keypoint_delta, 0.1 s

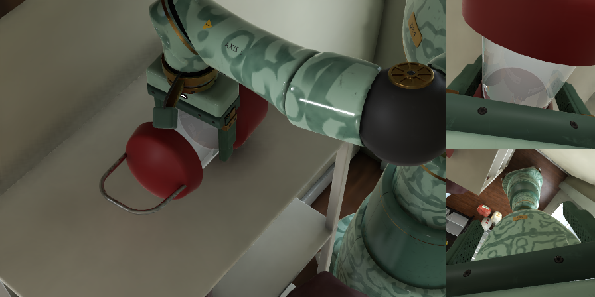R 128 572 839, 0 100 0, -8 0 100, 110. L -61 809 596, -2 100 -4, -84 1 54, 85. Camera 2043, -2 82 58, 100 3 0

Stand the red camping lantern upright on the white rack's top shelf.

R501500500499500501499500501 L500497500509501495493501506
